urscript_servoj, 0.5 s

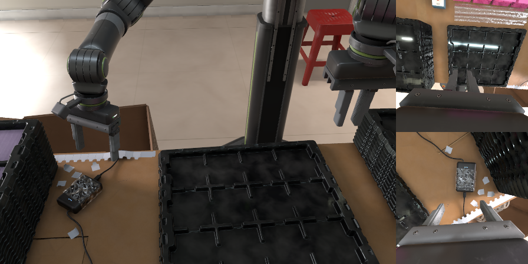R joints 6 50 81 46 -81 20, 450 -563 100, 14 -8 -99, -43 -90 1, 86. L joints 62 -21 57 -4 -116 29, 596 -67 288, 0 0 -100, 0 -100 0, 20. Torso joints 786. Camera 1065 -353 665, -76 4 -65, 5 100 0
servoj([0.0977, 0.8702, 1.4183, 0.7992, -1.4175, 0.3554]) # right
rq_move(56) # right
servoj([1.0739, -0.3656, 1.0018, -0.0735, -2.0228, 0.5014]) # left
rq_move(208) # left
set_torso([0.786])

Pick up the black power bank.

servoj([0.2666, 0.7875, 1.0528, 0.7096, -1.2543, 0.2796]) # right
servoj([1.0720, -0.3668, 1.0066, -0.0755, -2.0261, 0.5009]) # left
